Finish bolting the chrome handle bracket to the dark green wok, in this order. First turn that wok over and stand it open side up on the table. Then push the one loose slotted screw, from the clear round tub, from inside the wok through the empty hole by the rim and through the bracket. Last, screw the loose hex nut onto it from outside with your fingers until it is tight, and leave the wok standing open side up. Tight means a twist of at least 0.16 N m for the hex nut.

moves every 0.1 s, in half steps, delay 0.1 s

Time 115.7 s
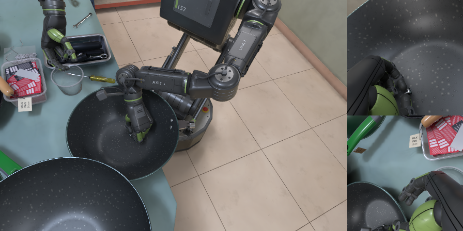C557 R441636375565542437435575483032t515523624i524570625m507570625r490540566l478539559e419611484 L491689344486598489440501580000t518464606i519442608m506457574r490460566l479461560e556624359

Li500505500
Lt500499500i501505500
L500500500t500502499i500501499
Lt500500499i500501499m500500497r500499498l500500498
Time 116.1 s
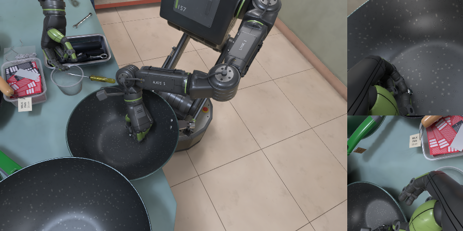C557 R441636375565542437435575483032t515523624i524570625m507570625r490540566l478539559e419611484 L491689344486598489440501580000t518463606i519447608m506457574r490460566l479461560e556624359

L501500502t500499499r500500497l501500497
Lt500497499i500502499m500500497r500500497
Lm500500497r500500497l501500497
Lt500498500i500501500m500500497r500500497
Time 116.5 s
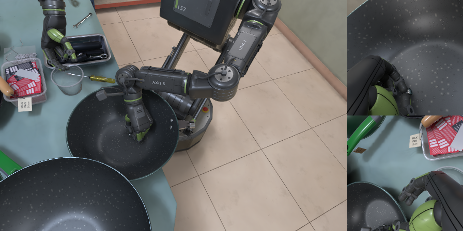C557 R441636375565542437435575483032t515523624i524570625m507570625r490540566l478539559e419611484 L491689344486598489440501580000t518463605i519447607m506456571r490460563l479461557e556624359

L503500500t500499500m500500497r500499498l500499498
hold
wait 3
Lt500498500i500502500
Li500502499r500499499
